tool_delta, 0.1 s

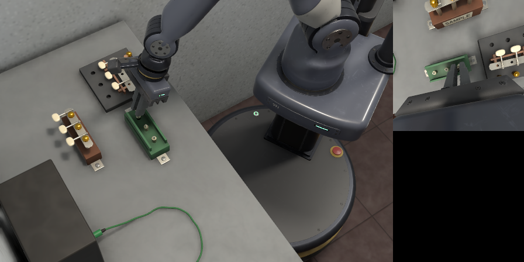R -95 1045 682, -26 95 -16, -53 0 85, 9. Camera 1116, 3 86 51, 100 -4 0

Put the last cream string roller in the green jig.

R498500504500500500497
